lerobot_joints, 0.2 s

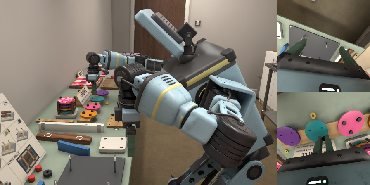R joints 113 59 -73 79 84 -100 27, 563 -452 87, -1 1 -100, 14 99 0, 12. L joints 136 76 -80 118 105 -110 45, 401 384 203, 0 0 -100, 0 100 0, 110. Torso joints 354. Base. Camera 448 1102 604, -10 -94 -32, -100 10 2
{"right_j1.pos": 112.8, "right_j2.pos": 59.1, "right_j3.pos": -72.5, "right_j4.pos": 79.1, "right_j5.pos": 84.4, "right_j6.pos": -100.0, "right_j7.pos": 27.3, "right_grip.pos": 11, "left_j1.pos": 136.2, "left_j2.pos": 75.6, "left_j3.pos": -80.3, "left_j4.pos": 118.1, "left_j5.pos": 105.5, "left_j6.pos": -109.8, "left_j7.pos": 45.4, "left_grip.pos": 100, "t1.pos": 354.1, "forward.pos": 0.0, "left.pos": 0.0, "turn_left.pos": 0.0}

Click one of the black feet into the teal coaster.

{"right_j1.pos": 112.7, "right_j2.pos": 58.0, "right_j3.pos": -72.5, "right_j4.pos": 73.1, "right_j5.pos": 82.8, "right_j6.pos": -99.2, "right_j7.pos": 22.1, "right_grip.pos": 0, "left_j1.pos": 136.2, "left_j2.pos": 75.7, "left_j3.pos": -80.3, "left_j4.pos": 118.1, "left_j5.pos": 105.5, "left_j6.pos": -109.8, "left_j7.pos": 45.4, "left_grip.pos": 100, "t1.pos": 354.0, "forward.pos": -0.2, "left.pos": -0.1, "turn_left.pos": 0.0}
